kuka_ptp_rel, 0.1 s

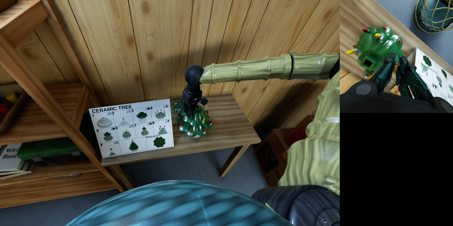R joints 103 64 63 123 87 74 48, 603 -299 226, 0 0 -100, -19 98 0, 11. Torso joints 739. Base. Head -19 49. Camera 124 -26 844, 62 -21 -76, -32 -95 0

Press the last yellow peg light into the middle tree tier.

PTP_REL {A1 -0.34, A2 -0.39, A3 -0.16, A4 -0.50, A5 -0.17, A6 -0.41, A7 -0.32}
GRIP(0.0)
